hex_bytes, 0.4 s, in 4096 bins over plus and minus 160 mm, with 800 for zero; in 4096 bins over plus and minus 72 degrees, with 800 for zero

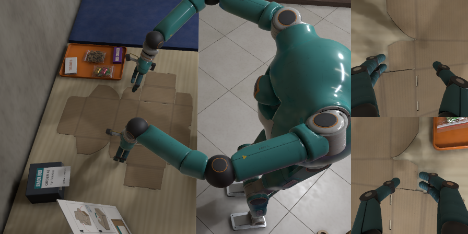R -127 1135 987, -36 91 -21, 0 22 97, 40, tips 0 -29 145, 12 28 147, -12 28 147. L -153 1128 682, -30 91 30, 19 -25 95, 100, tips 0 59 146, 12 -58 147, -12 -58 147. Base. Camera 1171, 3 81 59, 100 -4 0

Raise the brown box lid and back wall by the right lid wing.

7E480C84B800800800ADD8008008008008008008008008007ED7EC8517F480A7FD340800800800800800800800800800800800800
